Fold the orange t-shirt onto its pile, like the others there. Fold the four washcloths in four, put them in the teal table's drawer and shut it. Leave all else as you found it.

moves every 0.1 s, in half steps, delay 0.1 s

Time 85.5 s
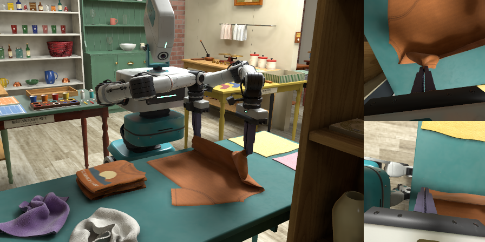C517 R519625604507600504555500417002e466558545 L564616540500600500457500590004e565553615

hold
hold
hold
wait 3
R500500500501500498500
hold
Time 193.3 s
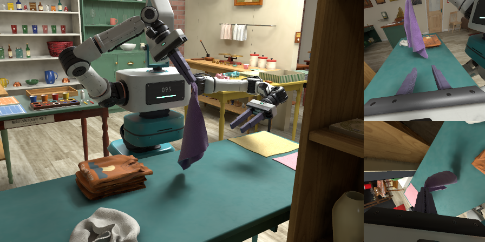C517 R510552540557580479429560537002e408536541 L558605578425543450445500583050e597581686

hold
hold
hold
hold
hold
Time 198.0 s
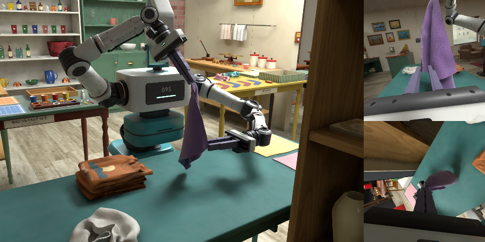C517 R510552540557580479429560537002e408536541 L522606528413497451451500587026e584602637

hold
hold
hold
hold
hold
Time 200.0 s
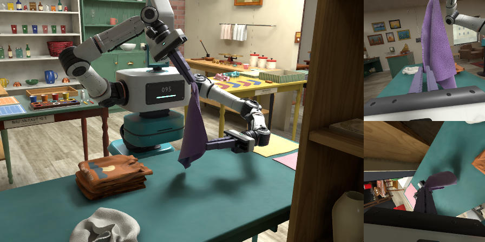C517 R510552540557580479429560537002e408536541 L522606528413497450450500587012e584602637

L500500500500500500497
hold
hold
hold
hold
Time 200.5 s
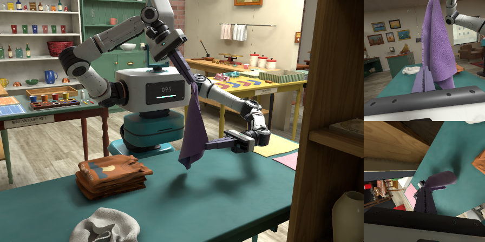C517 R510552540557580479429560537002e408536541 L522606528413497450450500587003e584602637

hold
R501502503495488502500 L509492509502500496500
R503506504487476505500 L517484515504500491500
R505508504483472507500 L523480518505498489500
R506506505483470507500 L522478519505498489500
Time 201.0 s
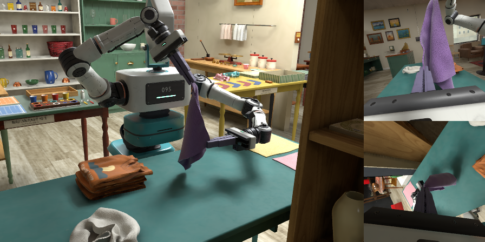C517 R511552541557580481425560527002e409537540 L524604530413500450450500587003e586599638

R505506507483470507500 L522478519505500489500
R505508507481470506500 L522478519508500488500
R505508507481470506500 L523478522508500488500
R505508507483468507500 L524478523505498489500
R507508508484468506500e501504498 L524478523505498489500
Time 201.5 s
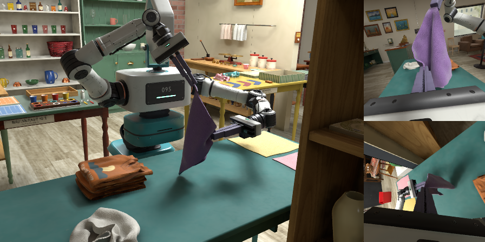C517 R512554542557580483418557495002e410538539 L529598536414512450449500586003e591590644

R507508508485468504500 L524476523506500487500
R506508510484470501500 L525472526509500487500
R506510510484468501500 L526472528510498485500e512450526
R507510512486468502500 L528470529510498485500e508450524
R507508512486468502500 L527468531509500487500e506454525
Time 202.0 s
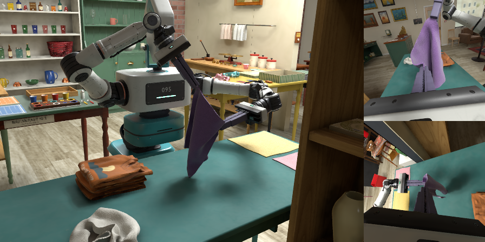C517 R514557545559580488423552463002e411541538 L536591543417526450448500585003e595579651

R507510512486468502500 L527468531509500487500
R507510512487468500500 L526468533508498484500
R506508514487468500500 L525468535508498484500
R506510514486468502500 L525468535509500487500
R509512513484468501500 L527472536509500487500
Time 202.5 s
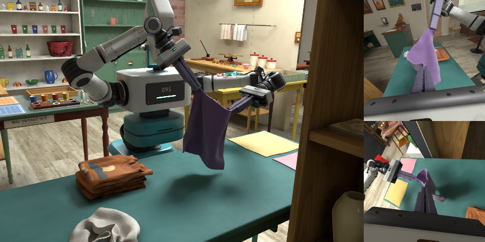C517 R516559548561579496438544435002e412544536 L543583552423541452447500585003e595568658

R509510513485468499500 L527476536509498487500
R508510515487468500500 L526478537510498485500
R508512515486468502500 L527482536510500485500
R509512513485468499500 L528486534508500484500
R511508514486468497500 L527490536508498484500
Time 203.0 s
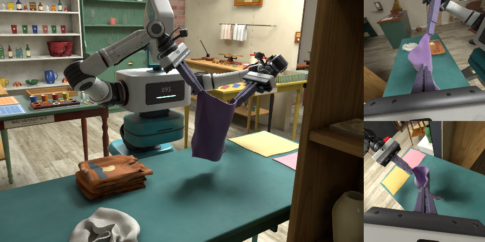C517 R518562552560580503461533414002e415547534 L551576562430555455446500584003e595560664

R510508516487468496500 L524492536509498482500
R510510516485468495500 L526492537507498481500
R511512514486468493500 L527492536507498481500e495476520
R513510515486468493500 L526492537507498481500e495476520
R512510517487468494500 L526494537509500482500e494478517
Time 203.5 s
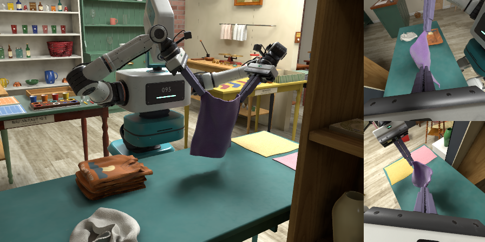C517 R521565556562578511490521403002e417551532 L558574572441569458445503583003e594555670

R512510517485468495500 L527496540509500482500e495484515
R512510517485468495500 L525496539507498481500
R514510518487468494500 L525494539508498479500
R514510518487468494500 L526494542508498479500
R512510517486468493500 L527496540509498482500
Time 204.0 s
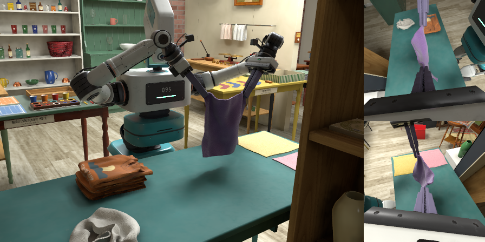C517 R524568561561577519520508402002e420555531 L565572583454581463445506583003e593551674

R514510518486468493500 L526498542509498482500
R514512518485468495500 L525500541507498481500
R514512518487468496500 L525500541507500481500
R512510517487470494500 L525500541508500484500
R506506510491482496500 L515500525505498489500
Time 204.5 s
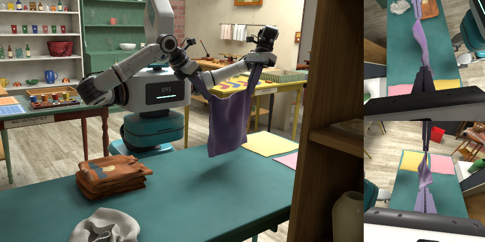C517 R527571566559576527549494413002e426559530 L571572594470590469445510583003e592549680

R503502504
L500500500501500498500
hold
hold
hold
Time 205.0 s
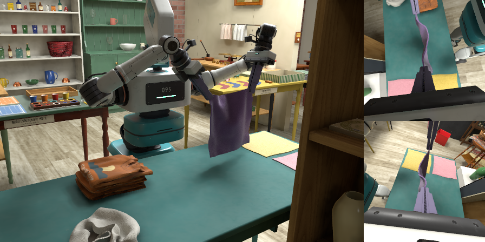C517 R528572567558576529555489417002e428560530 L573572597474592472445510583003e591548681

hold
hold
hold
hold
hold
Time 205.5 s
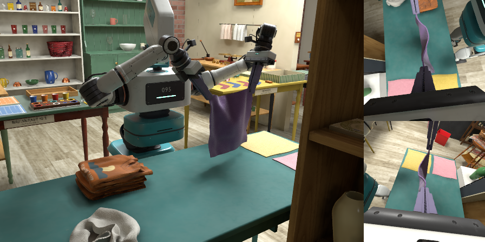C517 R528572567558576529555489417002e428560530 L573572597474592472445510583003e591548681

hold
hold
hold
hold
hold
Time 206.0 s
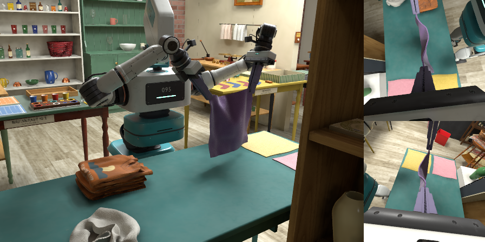C517 R528572567558576529555489417002e428560530 L573572597474592472445510583003e591548681

hold
hold
hold
hold
hold
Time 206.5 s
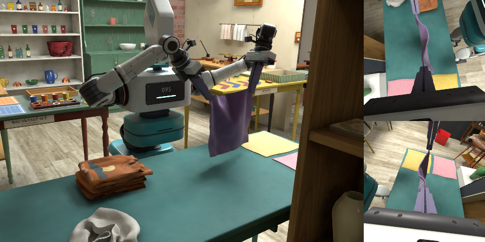C517 R528572567558576529555489417002e428560530 L573572597474592472445510583003e591548681

hold
hold
hold
hold
hold
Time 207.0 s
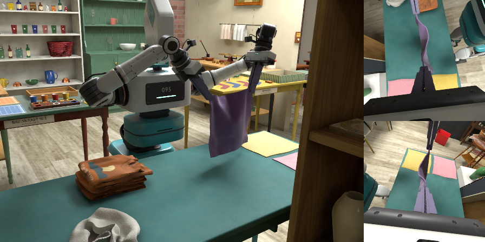C517 R528572567558576529555489417002e428560530 L573572597474592471445510583003e591548681

hold
hold
hold
hold
R475514501497500505500e480496499 L484514506
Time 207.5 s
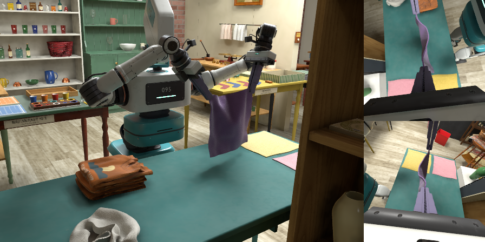C517 R528572567558576529555489417002e428560530 L573572597474592471445510583003e591548681

R455530500495500511500e465498499 L471530510
R463534493496500509500 L478534505
R487534485498500508500 L495534491501500503500
R509536473502500505500 L512536475505500504500e502502487
R522536464503498504500 L522536464505500504500
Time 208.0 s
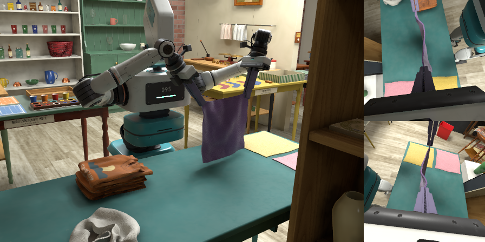C517 R522578566553580526555491417002e423560529 L569579597474592472445510583003e592551683

R529536459504498502500 L527534458504500502500
R532534458504500502500 L530534457504500502500
R529534459504502502500 L529532459
R524532460 L526532461502498501500
R523532462502500501500 L525534463
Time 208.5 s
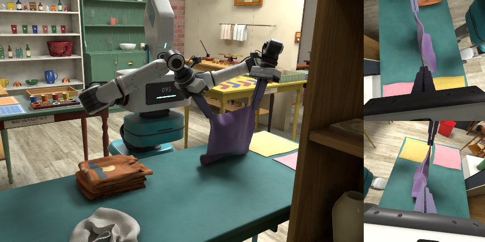C517 R529588555551581530556495417002e427566529 L576588587471593476445504583003e593552674

R525532463 L526534461502500501500
R526534461503500504500 L526532461502500501500
R524532460 L524532460502498501500
R523532462502500501500 L524532460502498501500e494502462
R525532463502500501500 L523532462502500501500
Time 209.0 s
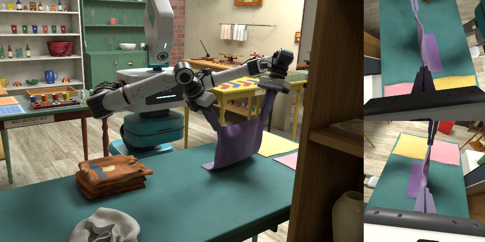C517 R536597545549581532556499417002e433570529 L583597577470593478445502583003e593554663

R526532461 L523532462
R525534463 L525534463
R523534462500500500500 L525532463500498500500
R523534462 L523532462
R525534463 L523534462
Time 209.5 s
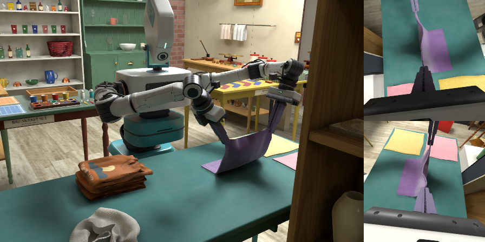C517 R543606535549581533556500417002e441574530 L590606566469593479444500583003e591557652

R525536463 L525536463
R523536462 L525536463
R521532466 L522532464
R512520479 L513520478
R505506494
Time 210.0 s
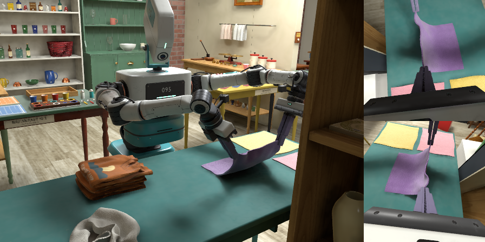C517 R549615525549581533556500417002e450577533 L597615557468593479444500583003e588562639

hold
R500498500
hold
L500500500502500501500
hold
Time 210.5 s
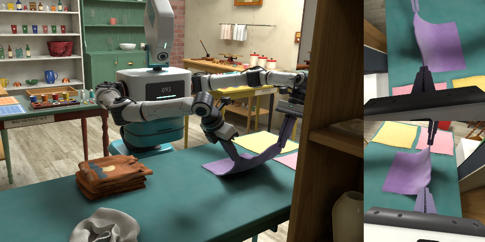C517 R550616524549581532556500417002e451577533 L597616556469593479444500583003e587562638

hold
hold
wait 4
R498498504 L501498503498500499500
R489492517494500495500 L491494518494500495500
R478488531487500491500 L482490536487500491500
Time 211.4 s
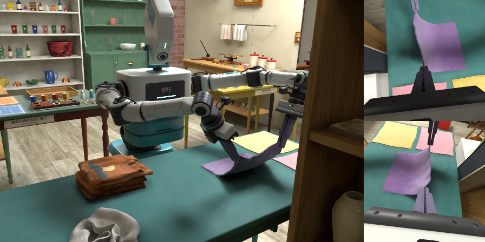C517 R550616525549581532556499417002e450577533 L597616556470593478444501583003e587562638

R472486540483500489500 L476488544483500489500
R474490540483498489500 L477492542482500491500e526490597
R474498540485498490500 L475500541482500491500e520498592
R473502542486498488500 L475504541484502492500
R473508542486498488500 L475508541484502492500
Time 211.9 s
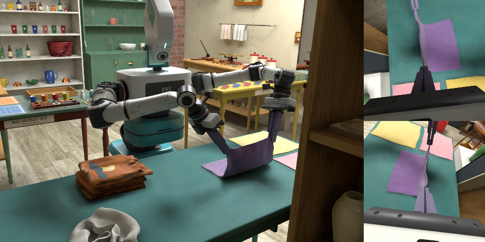C517 R542614535558579519554480418002e433579528 L591615567479591464445520581003e595560664

R474514540485498490500 L474512540481502493500
R474518540485500490500 L476518540481502493500
R474520539483500489500e457502501 L476520540483500494500
R475524537483498489500 L477524538484500492500
R475524537485498490500 L478524536484502492500
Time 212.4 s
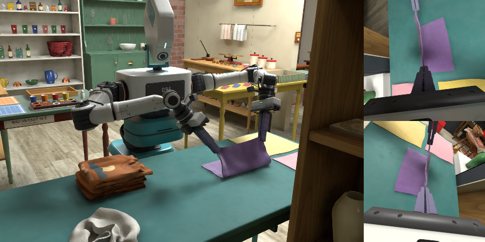C517 R535618545566575507551462423002e419581527 L584619578486585449448538577003e596566685

R475526537487500491500 L478526536484502492500
R478526536487500491500 L478526536486502493500
R479530534486500493500 L479528534485502495500
R481534531486500493500 L481532531485502495500
R481536531487500491500 L483536530485504495500
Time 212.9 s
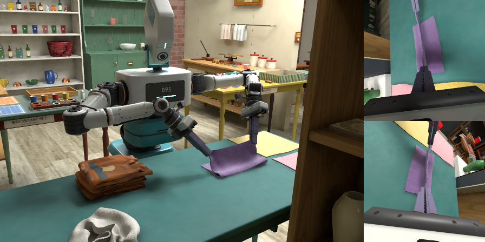C517 R528625555572569498548448429002e411585528 L578626587491577437452552571003e592574703

R481538529487500491500 L484538528485504495500
R483540525487500491500 L486538524485504495500
R487538522487500491500 L486536520484504497500
R492524512 L492522512
R498508504496500498500 L497508505496500498500
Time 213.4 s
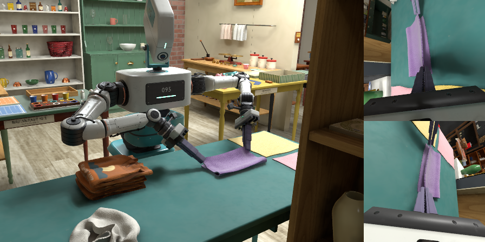C517 R524636562578562490543436436002e407595530 L574636594492568427457564564003e584580716

hold
R500500500 L500500500
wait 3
R500498500500500500510 L500498500500500500510
R500498500500500500509 L500498500500500500508
R496496500502500501500 L501496503502500501500
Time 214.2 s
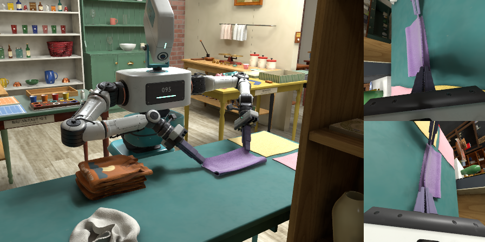C517 R524636562578562490543436436002e407596531 L574636594493568427457564564003e584580718

R490494502504500502500 L500494509503500504500
R480488504509500504500e485474499 L502488519508500506500
R471480504513502509500 L503480526513500509500
R466468501517506515500 L503468526520496510500
R467462499518510518500 L504462524522490511500
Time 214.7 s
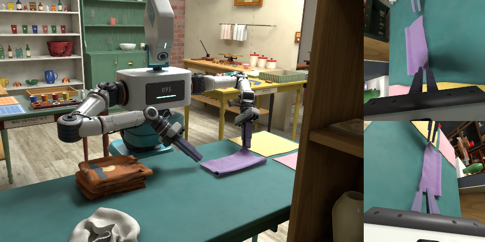C517 R520633563575566493545442432011e404591530 L574633598490572431455558567011e582580719

R479474501512508512500 L504474515514492507500
R493492501
L500500500
hold
R497498496500502500519 L498498499502498501529
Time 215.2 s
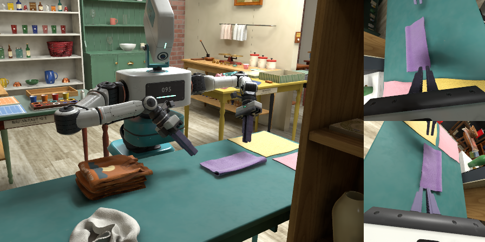C517 R515628563569572495546452425011e403585530 L574628601489578438449549571011e584580718

R488484488503508504500 L499488493508488506500
R479470479505514504500 L498478486515478510500
R474466472506518505500 L495474482519474511500
R471466468505518507500 L492474480519474511500
R471468464505518507500 L490478480516472512500
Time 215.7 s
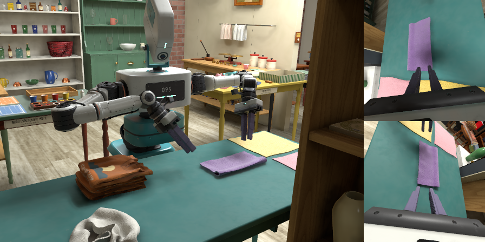C517 R511623559566575491540455420030e400582530 L574624599491583445436538567034e588576710

R470470461505518507500 L488480479516472512500e520466441
R467472457506518505500 L486482478519474511500e518458435
R466474456506518505500 L485484477519474511500
R465478454505518507500 L481490475518472513500
R463480453505518507500 L481494475518472513500
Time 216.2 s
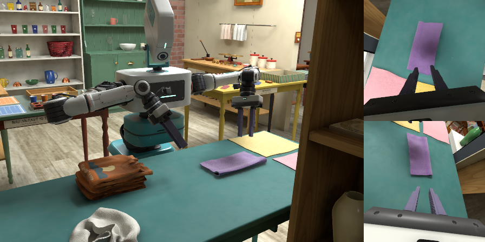C517 R503614547560579485528462412030e394576532 L570619593494590458417519553040e594567693

R460482449502518505500 L480498472516472508500
R457484446500516504500 L476500471513470504500
R456486440498516504500e466490519 L472502466513468502500
R455484433497516505500 L469502463513468502500
R450484429497516505500 L467502459513468502500
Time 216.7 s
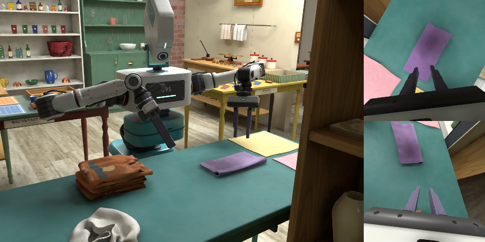C517 R492610533553582477515465408030e385574536 L564618585497595470405506529040e595559674

R447486425498516504500 L465502458512466503500e476464417
R447488423498516504500 L461502457512468503500
R447488421497516505500 L459500456513468502500
R447490418497516505500 L458502457513468502500
R446492415498516504500 L459502460513468502500
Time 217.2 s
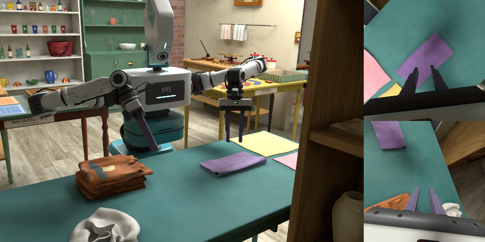C517 R479606512545584469503464407030e378574540 L555619573502598482400502499040e589550651

R446494415498516504500 L459502462512468503500
R447496416496516505500 L461502465512468503500
R449498417495516506500 L464504469511472501500
R450502415493516505500 L467506473509474500500
R451508414493516505500e499494502 L468512475507478499500
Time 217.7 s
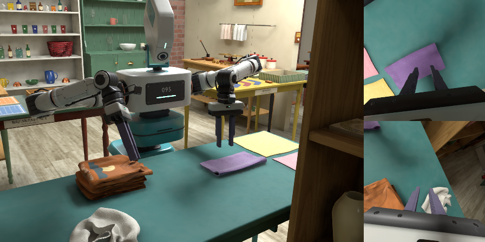C517 R464604489537584461491462408030e375575542 L544619563503600495405502470040e578548632

R449512413491516505500e500496500 L469516476506480496500
R451514409489516504500 L471522477504480495500
R452522407491516505500 L471526477504480495500
R454526406490516506500 L473528478504482497500
R457526410490516506500 L476528481504484497500
